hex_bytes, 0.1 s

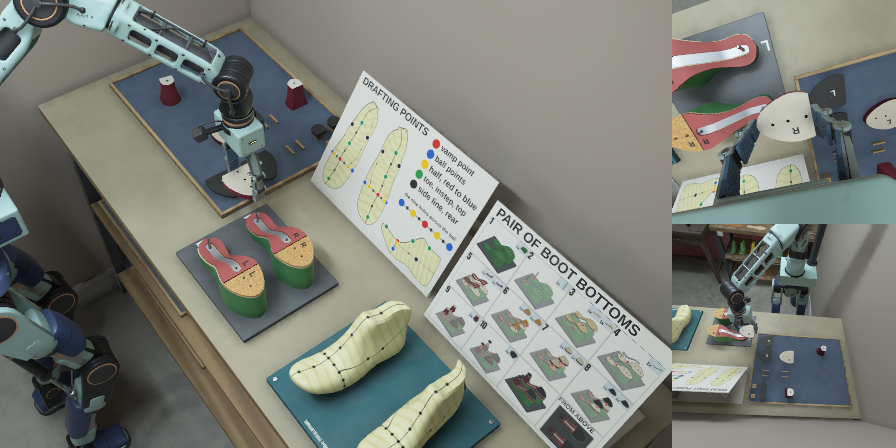R -187 1187 1100, 0 100 1, -60 -1 80, 87. Base. Camera 1323, 1 77 64, 100 -1 0

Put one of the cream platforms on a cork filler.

80A6D47E9800800800752800800800
